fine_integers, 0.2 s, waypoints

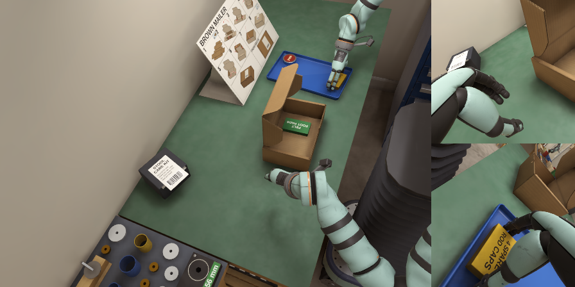R 371 -314 17, 0 0 -100, 17 98 0, 81, tips 13 -10 103, 18 89 104, 3 89 106. L 403 227 122, -4 -34 -94, -100 10 0, 36, tips 12 -15 105, 18 -63 105, 3 -63 105. Base. Camera 273 698 996, 34 -49 -81, -90 -41 -13
37059,-31407,1727,-2726,-31272,30,8060,1270,-1037,10321,1809,8927,10419,340,8925,10558,40257,22695,12193,19194,-21181,3418,3568,1237,-1509,10487,1783,-6333,10538,332,-6341,10524,0,0,0

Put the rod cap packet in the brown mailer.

37061,-31404,1728,-2726,-31271,24,7472,1270,-137,10421,1809,8427,10519,340,8425,10458,40257,22687,12194,19191,-21179,3428,3547,1243,-1512,10487,1781,-6368,10541,330,-6322,10518,-1,-3,1
